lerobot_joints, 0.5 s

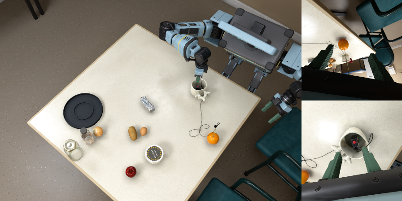R joints 140 48 -82 125 -74 97 148, 425 -182 158, 6 3 -100, -93 -36 -6, 46. L joints 105 75 -37 138 -95 80 8, 464 271 209, 60 -30 -74, 70 64 31, 80. Torso joints 246. Base. Camera 1403 190 1680, -39 -30 -87, -57 82 -3
{"right_j1.pos": 140.4, "right_j2.pos": 47.9, "right_j3.pos": -81.6, "right_j4.pos": 124.9, "right_j5.pos": -74.5, "right_j6.pos": 97.4, "right_j7.pos": 147.9, "right_grip.pos": 42, "left_j1.pos": 104.5, "left_j2.pos": 75.0, "left_j3.pos": -37.1, "left_j4.pos": 138.0, "left_j5.pos": -94.6, "left_j6.pos": 80.3, "left_j7.pos": 7.6, "left_grip.pos": 73, "t1.pos": 245.7, "forward.pos": 0.0, "left.pos": 0.0, "turn_left.pos": 0.0}

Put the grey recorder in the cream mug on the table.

{"right_j1.pos": 140.3, "right_j2.pos": 66.0, "right_j3.pos": -75.3, "right_j4.pos": 134.1, "right_j5.pos": -84.4, "right_j6.pos": 87.3, "right_j7.pos": 139.0, "right_grip.pos": 73, "left_j1.pos": 104.6, "left_j2.pos": 75.0, "left_j3.pos": -37.1, "left_j4.pos": 138.0, "left_j5.pos": -94.6, "left_j6.pos": 80.4, "left_j7.pos": 7.7, "left_grip.pos": 73, "t1.pos": 245.6, "forward.pos": -0.1, "left.pos": -0.1, "turn_left.pos": 0.0}
